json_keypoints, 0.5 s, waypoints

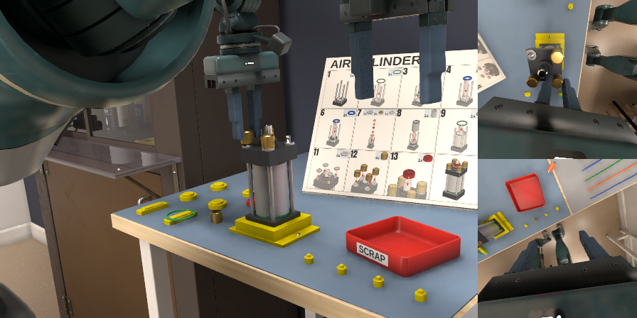R 364 -249 251, 1 -1 -100, -24 -97 0, 82. L 426 53 174, 0 1 -100, -97 23 0, 20. Base. Camera -113 -530 310, 65 73 -22, 73 -68 -8
{"right": {"points": [362.5, -248.0, 370.5, 376.0, -199.4, 250.3, 351.4, -298.4, 250.8]}, "left": {"points": [425.9, 52.2, 294.5, 406.3, 57.4, 174.5, 445.4, 48.3, 174.5]}, "base": [0.0, 0.0, 0.000]}

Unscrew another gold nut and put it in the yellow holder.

{"right": {"points": [362.8, -248.0, 370.2, 376.1, -199.4, 249.9, 351.6, -298.4, 250.4]}, "left": {"points": [426.0, 52.4, 295.2, 398.7, 56.7, 175.2, 453.5, 49.5, 175.2]}}
